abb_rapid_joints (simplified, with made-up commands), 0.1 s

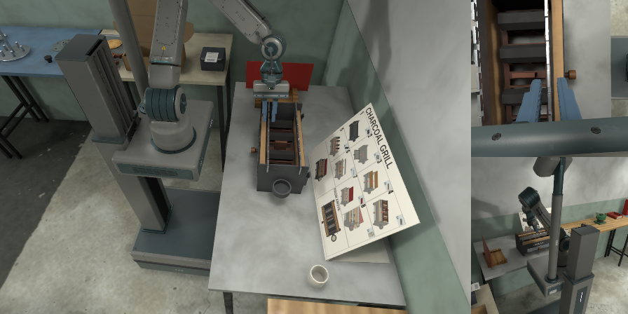R joints -91 36 -89 130 19 49 76, 397 37 205, 4 -36 -93, -100 -9 -1, 18. Torso joints 539. Base. Camera 373 -680 857, -8 63 -77, 99 12 0
MoveAbsJ [-90.8,35.8,-88.5,130.2,19.0,49.1,75.6], v10, fine, tool0;
g_MoveTo 17.9;
Set_torso [538.7];
Set_base [0.0,0.0,0.0];

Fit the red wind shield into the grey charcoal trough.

MoveAbsJ [-102.9,33.9,-92.5,128.9,16.6,52.2,74.2], v500, fine, tool0;
Set_base [-0.1,0.0,0.0];
